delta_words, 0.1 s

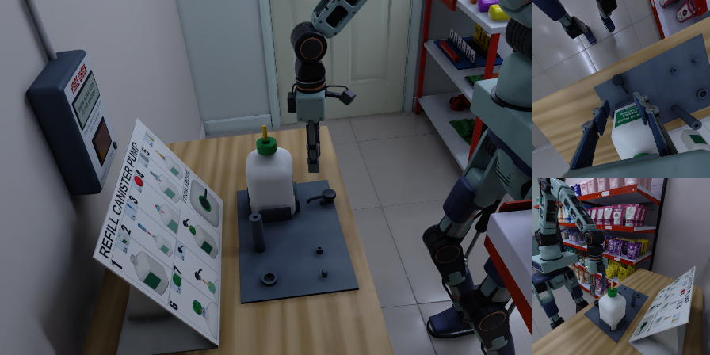R 49 656 939, 0 100 1, -12 1 -99, 53. Camera 804, -6 60 80, 100 10 0

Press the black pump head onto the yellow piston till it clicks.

R right 19 down 45 ccw 12
